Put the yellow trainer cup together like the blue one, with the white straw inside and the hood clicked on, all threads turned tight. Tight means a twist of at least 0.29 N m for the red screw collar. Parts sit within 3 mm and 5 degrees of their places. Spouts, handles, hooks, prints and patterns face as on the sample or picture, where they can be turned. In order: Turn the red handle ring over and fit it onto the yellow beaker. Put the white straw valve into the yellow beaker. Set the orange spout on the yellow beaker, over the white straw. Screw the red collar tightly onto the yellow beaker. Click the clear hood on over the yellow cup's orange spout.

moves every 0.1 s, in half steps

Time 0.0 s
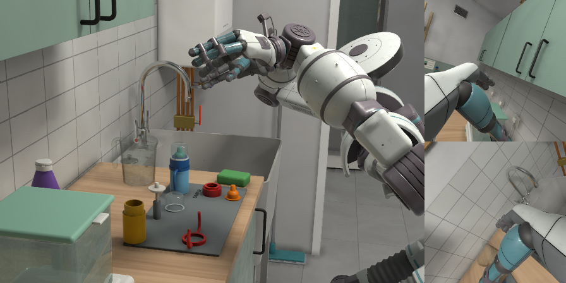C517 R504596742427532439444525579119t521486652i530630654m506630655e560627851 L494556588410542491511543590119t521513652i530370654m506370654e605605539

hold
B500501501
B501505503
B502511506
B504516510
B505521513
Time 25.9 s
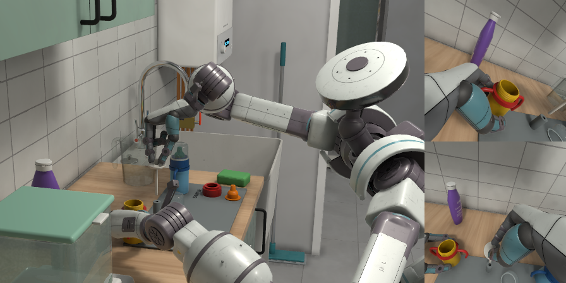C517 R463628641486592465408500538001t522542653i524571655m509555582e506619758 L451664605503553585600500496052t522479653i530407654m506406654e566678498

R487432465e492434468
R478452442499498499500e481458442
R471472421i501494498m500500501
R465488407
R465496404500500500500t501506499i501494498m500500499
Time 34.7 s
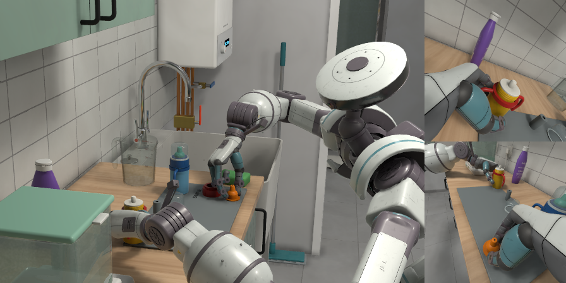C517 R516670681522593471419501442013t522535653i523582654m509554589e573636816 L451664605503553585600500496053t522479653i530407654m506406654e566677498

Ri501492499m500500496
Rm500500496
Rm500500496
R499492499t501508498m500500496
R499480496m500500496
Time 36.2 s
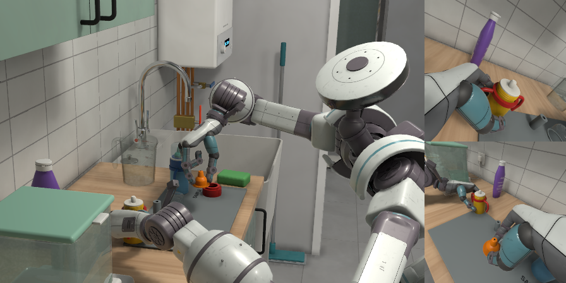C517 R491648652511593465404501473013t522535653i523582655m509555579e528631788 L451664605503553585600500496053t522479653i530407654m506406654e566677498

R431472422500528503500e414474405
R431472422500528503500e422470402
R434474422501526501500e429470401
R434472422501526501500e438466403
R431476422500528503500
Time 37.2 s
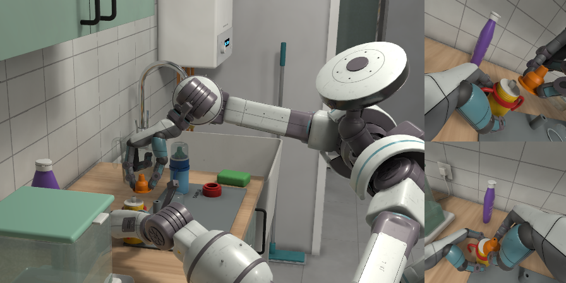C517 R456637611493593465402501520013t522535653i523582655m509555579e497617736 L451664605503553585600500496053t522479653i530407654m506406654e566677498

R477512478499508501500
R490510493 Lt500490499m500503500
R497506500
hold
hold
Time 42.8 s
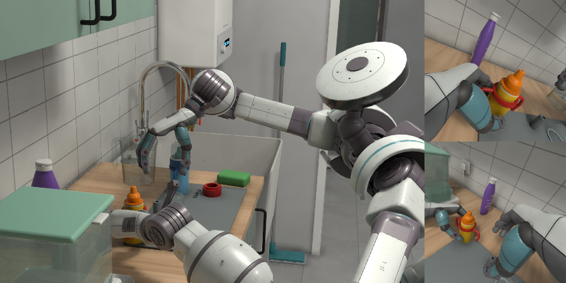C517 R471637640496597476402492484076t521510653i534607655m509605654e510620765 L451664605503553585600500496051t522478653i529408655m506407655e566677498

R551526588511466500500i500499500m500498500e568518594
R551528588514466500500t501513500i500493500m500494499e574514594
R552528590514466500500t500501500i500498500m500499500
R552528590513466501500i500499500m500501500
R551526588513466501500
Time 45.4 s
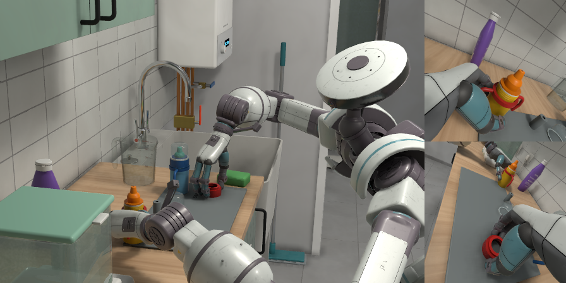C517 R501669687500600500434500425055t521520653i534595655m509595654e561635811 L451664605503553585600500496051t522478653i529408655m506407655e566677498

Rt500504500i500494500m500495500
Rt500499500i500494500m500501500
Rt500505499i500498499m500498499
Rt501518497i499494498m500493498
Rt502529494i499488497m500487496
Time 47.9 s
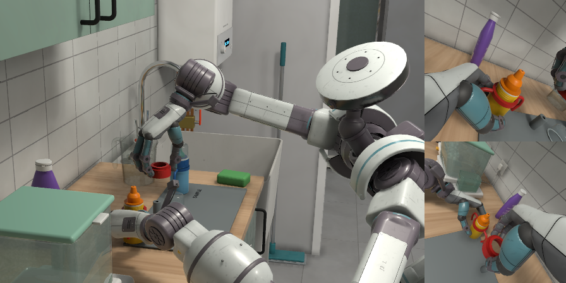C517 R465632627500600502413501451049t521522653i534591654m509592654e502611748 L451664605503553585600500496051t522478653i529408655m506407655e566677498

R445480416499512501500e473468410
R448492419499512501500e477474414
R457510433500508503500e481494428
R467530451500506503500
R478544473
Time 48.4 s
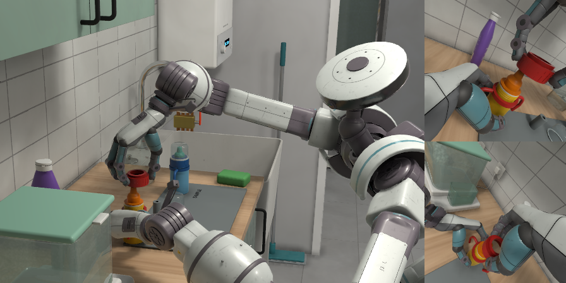C517 R453632607501600503409502459049t521522653i534591654m509592654e496607727 L451664605503553585600500496051t522478653i529408655m506407655e566677498

R490548490
R496540499499502501500
R499528501
R500514500
hold
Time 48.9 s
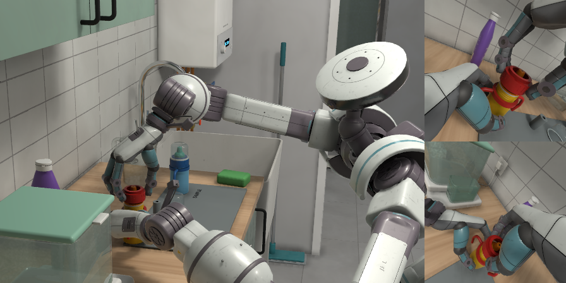C517 R452641606500600502408501460049t521522653i534591654m509592654e495612726 L451664605503553585600500496051t521478653i529408655m506407655e566677498

hold
hold
R499500501
R497500503499500501500
R499504501
R499508501
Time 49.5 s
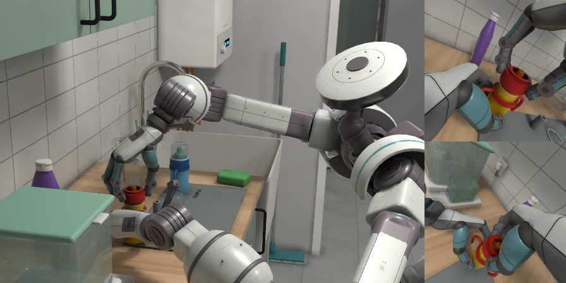C517 R452641606499600502408500460049t521522653i534591654m509592654e495612727 L451664605503553585600500496051t521478653i529408655m506407655e566677498

R499512499
R499512499
R500512500
R500512500
R500512500
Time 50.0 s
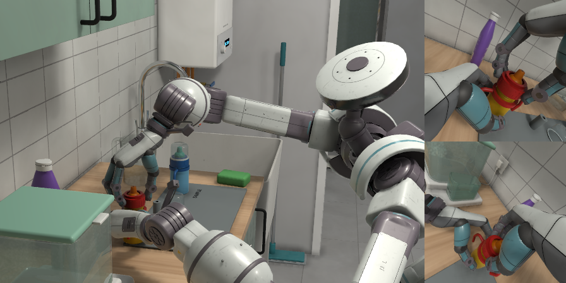C517 R452645606499600502408500460049t521522653i534591654m509592654e495614728 L451664605503553585600500496051t521478653i529408655m506407655e566677498

R500512500
R499510501
R500500500 L500500500
R499500499
hold
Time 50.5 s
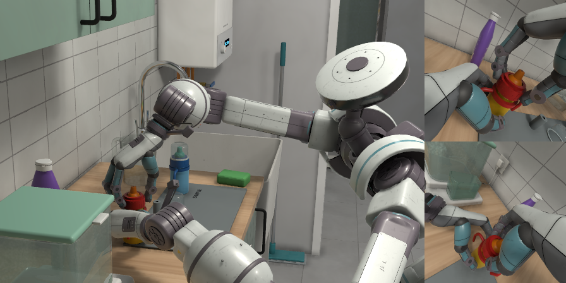C517 R452645606499600502408500460049t521522653i534591654m509592654e495614728 L451664605503553585600500496051t521478653i529408655m506407655e566677498

hold
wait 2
R500502500500522500500
R500502500500548500500
R499502499500574500500
R497502497501596499500e497446414 L499502499e500500500
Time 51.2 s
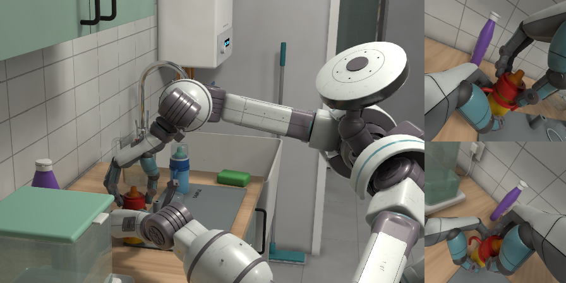C517 R451645606501600500400501501049t521522653i534591654m509592654e494611721 L451664605503553585600500496051t521478653i529408655m506407655e566677498

R499502499503608500500e513398398
R500502497504610501500e529370386
R500502500503610500500e541376383
R499500501503610500500e541408381
R499500501503610500500e529456386
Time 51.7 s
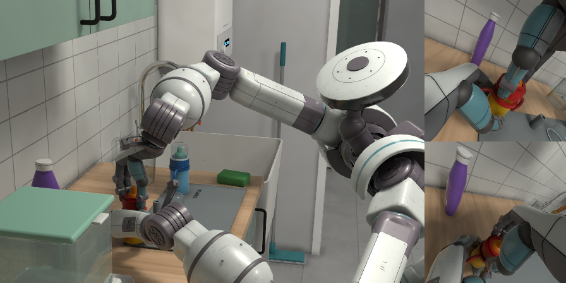C517 R451645606501600500449501586049t521522653i534591654m509592654e502584692 L451664605503553585600500496051t521478653i529408655m506407655e566677498

R497500500501608499500e525478394
R499502501501604499500e534472396
R500502500501600499500e544466400
R500500500501596499500e542476407
R499500501500592500500e536486417
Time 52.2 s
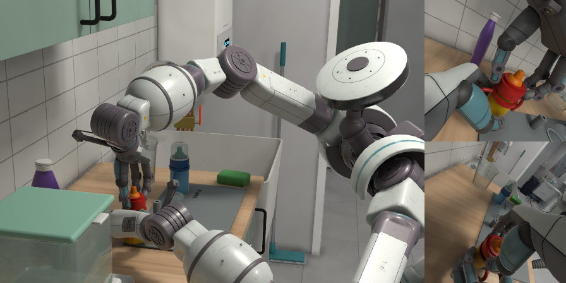C517 R451646607502600499542500591049t521522653i534591654m509592654e511576666 L451664605503553585600500496051t521478653i529408655m506407655e566677498

R499500501500590500500e530496432
R500498500500590500500e516508452
R500498500500588500500
R500500500499588499500e463526553
R499500504497590497500e452524593 L500502503
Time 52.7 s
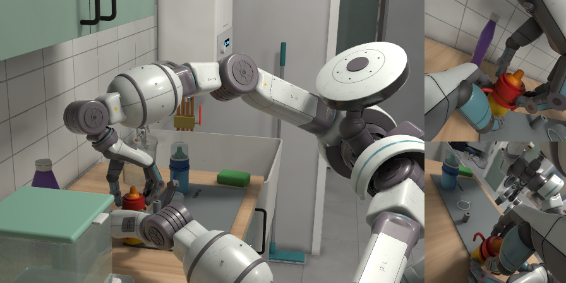C517 R451646606500600499596500529049t521522653i534591654m509592654e512579660 L451664605503553585600500496051t521478653i529408655m506407655e566677498

R500502506496592499500e449518618
R500502503497594500500e458514635
R501500501497580500500t502516498i499492499m500492498e468512622
R500500500496556499500t500499500i500499500m500499500e480512592
R500500500496530499500i500501500m500501500
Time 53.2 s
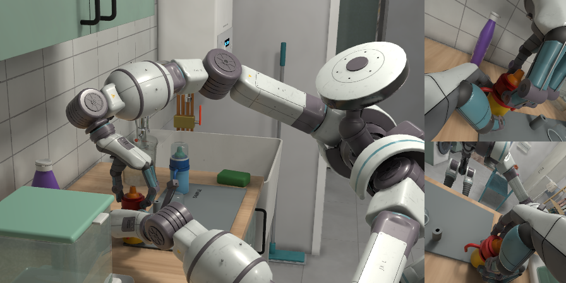C517 R452646607499600500592500461051t521520653i534592655m509593654e503582688 L451664605503553585600500496051t521478653i529408655m506407655e566677498

R500500500497512500500e495506528
Rt500501500i500501500m500501500
Rt500499500i500501500m500501500
Rt500496500i500505500m500504500
Rt500494500i499508500m500507500
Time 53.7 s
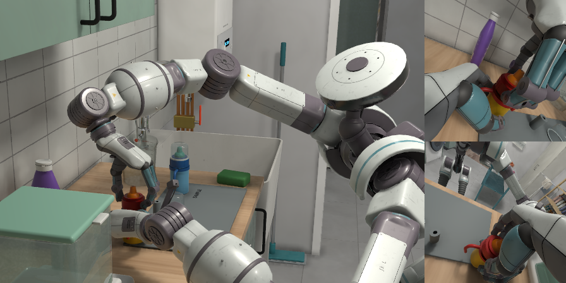C517 R452646607499600499591500458058t521518653i534596655m509597654e502583692 L451664605503553585600500496051t521478653i529408655m506407655e566677498

Rt500497500i499506500m500505500
R500500500500498500500i500502500m500501500
R500500500500482500500e490522487
R500500500500460500500 Lt503466492i501521495m500512497
R499502499500436500500e489542439
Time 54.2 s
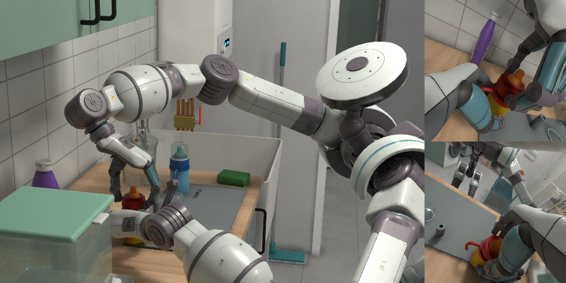C517 R452646607499600498598500478064t521516653i534600655m509600654e501586689 L451664605503553585600500496050t521478653i530408655m506407655e566677498

R499502499500418500500
R500502497503420500500e517500408
R500500497503438500500e542454405
R501496499504452501500e555436406
R500496500503456503500e557442413
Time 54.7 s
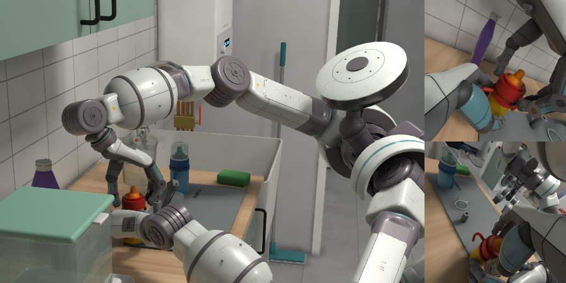C517 R452646606501600498593500538064t521516653i534600655m509600654e507583667 L451664605503553585600500496050t522478653i531408655m506407655e566677498

R499496501501458501500e551456424
R499498501501452501500
R499500501501430501500e520478483
R499502501501410501500e502482518
R499500499501400501500e488484550
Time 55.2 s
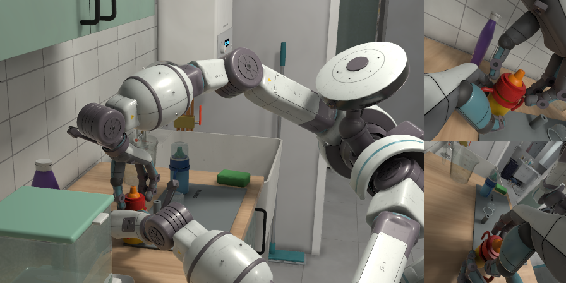C517 R451646607502600499552500586064t521516653i534600655m509600654e515575658 L451664605503553585600500496050t522478653i531408655m506407655e566677498

R499500499501398501500e477492572
R499500499500394503500e466504595
R500500497500392503500e456524611
R499496499497392503500e465518611
R499496499497392503500e480502609
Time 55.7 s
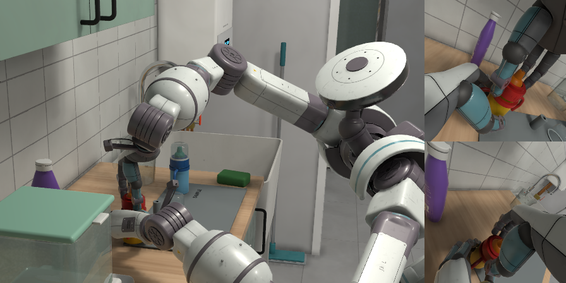C517 R451646607501600501455500589064t521516653i534600655m509600654e506577683 L451664605503553585600500496050t522478653i531408655m506407655e566677498

R501496499497392503500
R503498497496394501500
R501500499497412500500e485530605
R500498500497436500500t500502500i500498500m500499500e481544585
R497500500497462500500t500506500i500495500m500495500 Lt504466492i499521495
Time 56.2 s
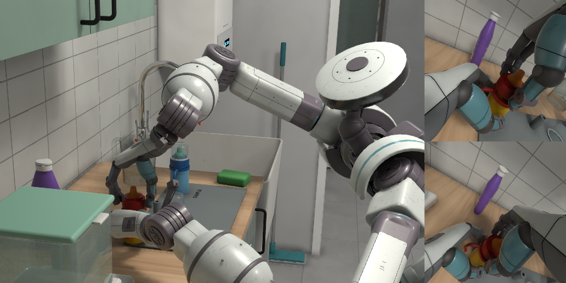C517 R451646606500600502405500531062t521517653i534599655m509599654e503581708 L451664605503553585600500496050t522478653i531408655m506407655e566677498

R499498499496482501500i500495500
R501498499497492500500t500505500i500495500m500495500
R500498500t500498500i500495500m500495500
Ri500495500m501500500
Rt501505500i499498500m500499500
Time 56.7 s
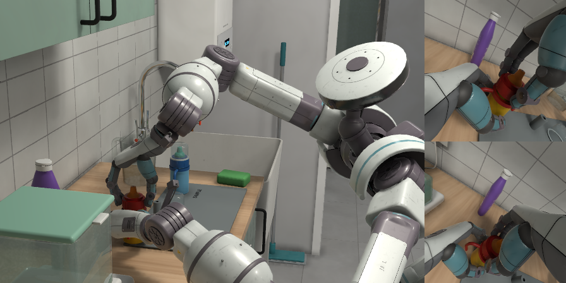C517 R451646606500600500403500525054t521518653i534592655m509594655e502582712 L451664605503553585600500496051t522479653i531408655m506407655e566677498

R500500500500504500500t501518498i499493499m500493498
R500500500500520500500t502528494i498488497m499488496
R500500500500544500500t502530494i498485497m499486496
R499500499500572500500t503531493i498483496m499484496
R499500499501596501500m500484496
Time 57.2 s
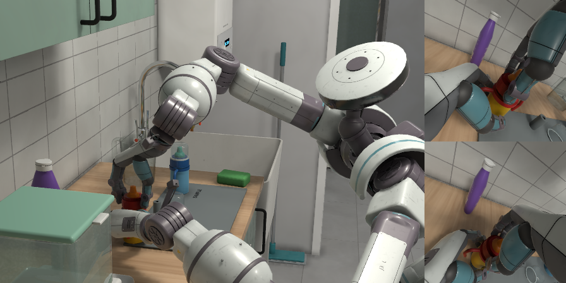C517 R451646606500600499422501562049t521522653i533591654m508592654e502582703 L451664605503553585600500496050t522479653i531408655m506407655e566677498

R500500500503606500500m500485496e501508392
R500500500503608500500t502531493e508504394
R500502500503608500500e522486394
R501502501503608500500e539466393
R503500500501604499500e544466398
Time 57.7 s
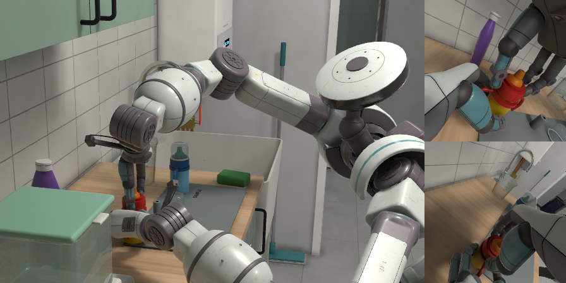C517 R451647607500600500512500599049t521522653i534591654m509592654e507579675 L451664605503553585600500496051t522479653i531408655m506407655e566677498

R501500499501598499500e541480409
R500500500500592500500e534488419
R500498500500590500500e527498435
R501498499500590500500e511510460
R501498499500588500500e483522512
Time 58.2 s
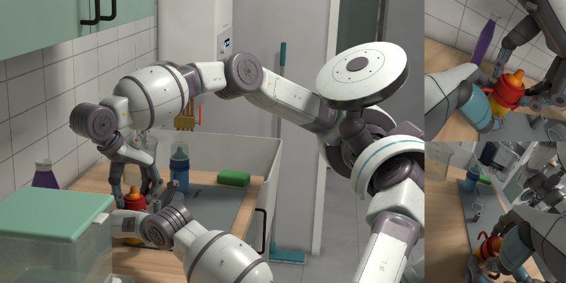C517 R451647606499600501584500554049t521522653i534591654m509592654e515577657 L451664605503553585600500496050t522479653i531408655m506407655e566677498

R501500501499588499500e459528563
R499502504497590497500e451528597
R499500504496594499500e454516617
R501500501496586499500e464512624
R503500500496568499500e473512608
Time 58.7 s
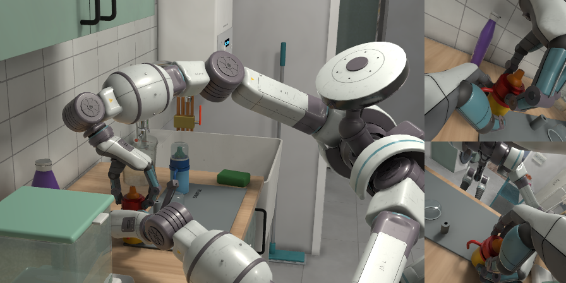C517 R452647607500600501597500475049t521522653i534591654m509592654e504582680 L451664605503553585600500496050t522478653i531408655m506407655e566677498

R500498500497546500500t501516498i499492499m500493499e484510579
R500500500497524500500t501500500i500500501m500499500
R500500500497508500500t500499500i500501500m500501500e492510523
R501500499497502500500
Rt499500500i500500499m500501500
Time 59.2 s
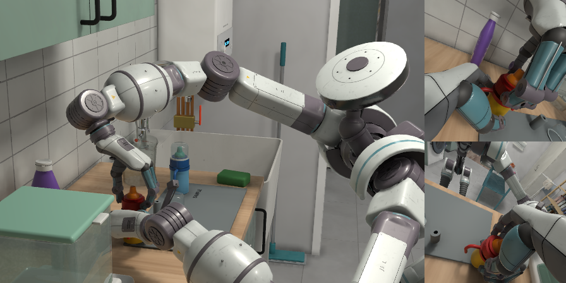C517 R452647607500600500591500459054t521519653i534593655m509594654e502584691 L451664605503553585600500496050t522479653i531408655m506407655e566677498

Ri500501500
Rt500496500i500505500m500505500
Rt500495500i499508500m500506500
Rt501497500i500506500
R500500500500498500500i500502500
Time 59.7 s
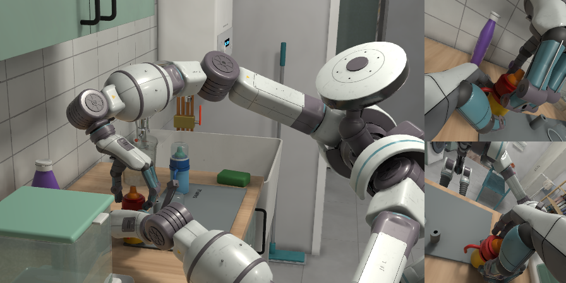C517 R452647607500600500592500460064t521515653i534600654m509600655e502584691 L451664605503553585600500496050t522479653i531408655m506407655e566677498

R500500500500480500500t500501500e493520485
R499500499500458500500t500501500
R499502499500448500500e491536449
R500500497501444499500
R500502500503442500500
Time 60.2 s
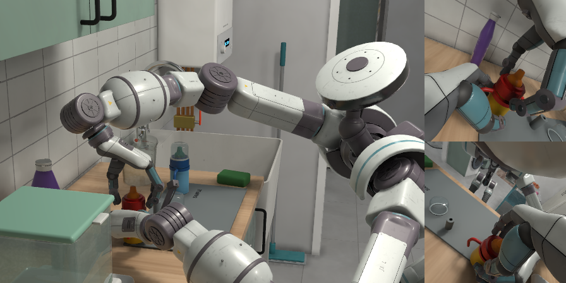C517 R452646607501600499600499500063t521516653i534600654m509600655e500591682 L451664605503553585600500496050t522479653i531408655m506407655e566677498

R501502499501444501500e519484435
R501502499501448501500e537450422
R501496499501454501500e552434414 Lt502466491i499521495
R500496500501456501500e555442417
R499498501501456501500e550458429
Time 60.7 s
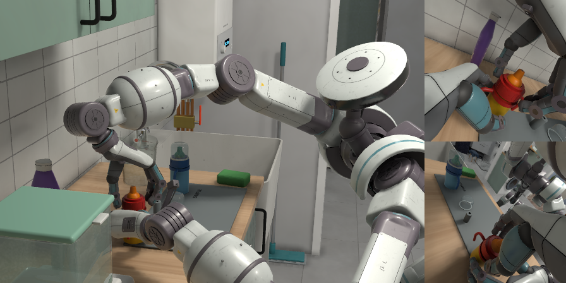C517 R452647607501600499590500544063t521516653i534600654m509600655e510581662 L451664605503553585600500496050t522478653i530408655m506407655e566677498

R497498500501450501500
R499500501501430501500e518478487
R499502501501408501500e500480523
R500500500501398501500e485486555
R499500499501396501500e477494578
